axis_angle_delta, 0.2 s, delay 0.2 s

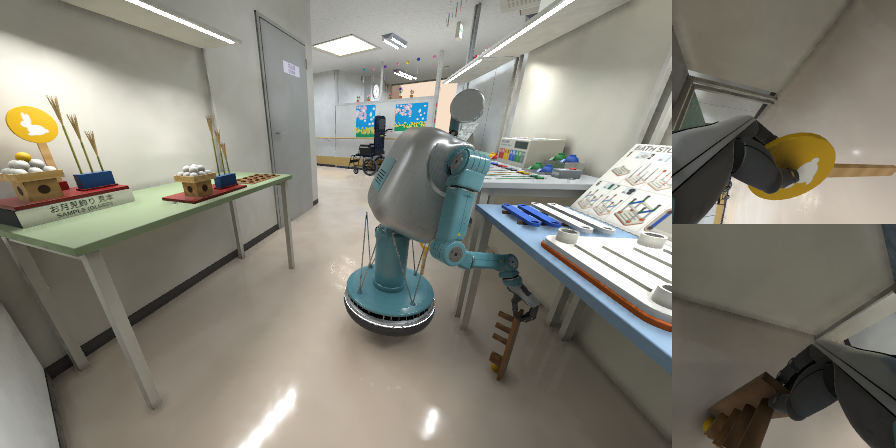R 446 -324 336, -5 2 -100, 57 -82 -5, 6, tips 15 33 124, 22 53 125, 4 55 125. L 339 381 337, -22 43 -88, -87 -49 -2, 4, tips 15 -35 125, 22 -53 126, 4 -55 126. Base. Camera -283 -1078 1036, 1 93 -37, 100 -1 -1

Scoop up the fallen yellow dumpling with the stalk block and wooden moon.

right position: 0.0 0.0 0.1; gripper: 0.0; thumb: 0.5 2.8 -1.2; index: -0.3 -2.3 -1.3; middle: 0.1 -1.0 -0.5
left position: 0.0 0.0 0.0; gripper: 0.0; thumb: 0.0 -1.6 -0.5; index: -0.1 0.9 -0.3; middle: 0.0 0.6 -0.3
base: -0.4 0.6 0.0
